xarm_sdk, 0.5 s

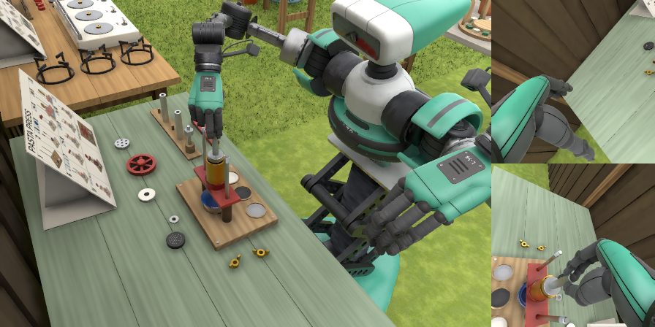R 510 -91 1040, 2 1 -100, 50 86 2, 7, tips 15 33 124, 24 55 125, 6 55 125, -10 43 55, -22 42 51. L 459 398 1185, 0 0 -100, -95 30 0, 96, tips 15 12 123, 21 -106 124, 4 -106 125, -13 -107 122, -28 -104 102. Base. Camera 836 561 1592, -40 -63 -67, -86 51 3
right.set_servo_cartesian([510.2, -91.1, 1039.7, 178.9, 0.4, 149.8])
right.set_gripper_position(60)
right.move_thumb(15.0, 33.4, 123.6)
right.move_index(24.4, 55.3, 125.0)
right.move_middle(6.1, 55.1, 124.6)
right.move_ring(-9.8, 43.5, 55.5)
right.move_little(-22.1, 41.8, 51.0)
left.set_servo_cartesian([459.0, 397.9, 1185.1, -180.0, -0.2, -107.6])
left.set_gripper_position(850)
left.move_thumb(15.1, 12.0, 123.1)
left.move_index(21.1, -105.7, 124.2)
left.move_middle(4.0, -106.2, 125.3)
left.move_ring(-12.5, -106.9, 121.5)
left.move_little(-28.1, -104.4, 102.2)
base.move(0.0, 0.0, 0.0)

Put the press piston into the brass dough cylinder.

right.set_servo_cartesian([510.1, -91.1, 1036.1, 178.9, 0.4, 149.9])
right.set_gripper_position(0)
right.move_thumb(17.0, 48.2, 118.7)
right.move_index(22.1, 47.0, 121.8)
right.move_middle(5.8, 49.7, 122.1)
right.move_ring(-10.0, 42.8, 55.7)
right.move_little(-21.8, 41.8, 51.0)
left.set_servo_cartesian([458.8, 397.8, 1185.2, -180.0, -0.1, -107.6])
base.move(-0.1, -0.1, 0.0)
